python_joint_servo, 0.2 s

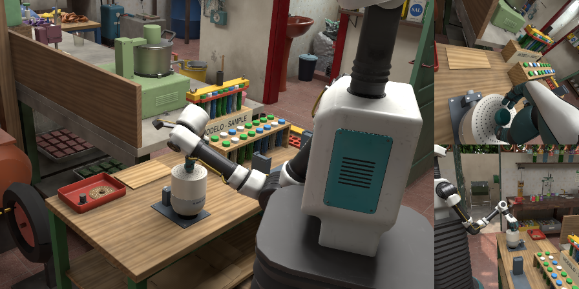R joints 18 8 100 -30 -105 64, 445 -374 193, 0 -1 -100, 22 -97 1, 40, tips 15 19 125, 23 74 125, 6 74 125, -10 40 66, -21 39 60. Torso joints 447. Base. Camera 42 842 881, 23 -87 -43, -96 -28 6
arm.servo_j([0.322, 0.134, 1.741, -0.525, -1.841, 1.112])
arm.gripper.move(0.040)
arm.move_thumb(0.015, 0.019, 0.125)
arm.move_index(0.023, 0.074, 0.125)
arm.move_middle(0.006, 0.074, 0.125)
arm.move_ring(-0.010, 0.040, 0.066)
arm.move_little(-0.021, 0.039, 0.060)
torso.move(0.447)
base.move(0.000, 0.000, 0.000)

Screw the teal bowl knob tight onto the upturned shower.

arm.servo_j([0.209, 0.220, 1.902, -0.313, -1.699, 0.844])
arm.move_thumb(0.016, 0.020, 0.124)
arm.move_ring(-0.010, 0.041, 0.066)
